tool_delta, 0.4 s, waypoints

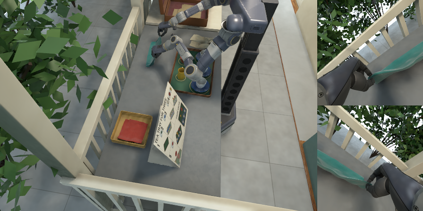R 17 1170 1533, -21 98 4, -96 -22 17, 0, tips 15 40 123, 17 54 124, 6 45 63, -10 43 56, -22 42 51. L -28 1171 1278, -21 98 4, 96 21 -16, 0, tips 15 -39 124, 16 -54 125, 7 -45 63, -10 -43 56, -22 -42 51. Base. Camera 1270, 0 82 57, 100 0 0

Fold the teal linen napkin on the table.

R500536463502500500500t501506498i501494498m500500501r500500500l501500500 L501464463498500500500t501491497i501508497m500500500r500500500l500500500 B500500500
